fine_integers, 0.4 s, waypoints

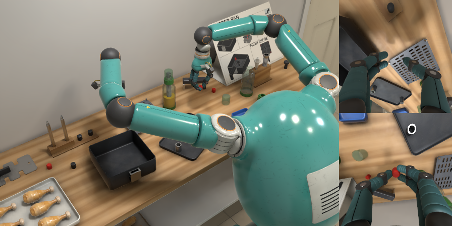R 466 43 124, 0 1 -100, 0 100 1, 9, tips 0 -15 145, 12 11 146, -12 12 146. L 507 416 123, 0 1 -100, 85 -53 -1, 33, tips 0 26 145, 12 -24 147, -12 -24 147. Base. Camera -645 830 1068, 68 -38 -63, -51 -86 -2
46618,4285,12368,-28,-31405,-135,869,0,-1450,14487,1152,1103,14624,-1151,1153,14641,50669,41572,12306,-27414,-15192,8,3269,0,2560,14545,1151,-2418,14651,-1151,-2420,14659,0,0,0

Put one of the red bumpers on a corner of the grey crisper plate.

46632,4316,12364,-28,-31405,-131,0,0,-492,14104,1152,341,14337,-1152,366,14349,50684,41599,12282,-27415,-15193,17,3277,0,2571,14542,1151,-2430,14646,-1152,-2432,14653,-337,5446,663
